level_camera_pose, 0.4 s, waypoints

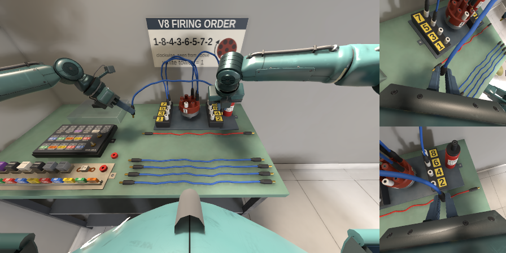R 132 295 432, 14 87 47, 99 -12 -7, 14. L -243 304 425, 54 81 23, 62 -20 -76, 14. Base. Head 0 43. Camera 459, 0 68 73, 100 0 0
R533574358514587547599488493014 L439576356554581523562480424014 B500500500 E500500

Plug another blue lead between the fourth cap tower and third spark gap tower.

R504563373514583554598495483000 L450577364559575529564478426000
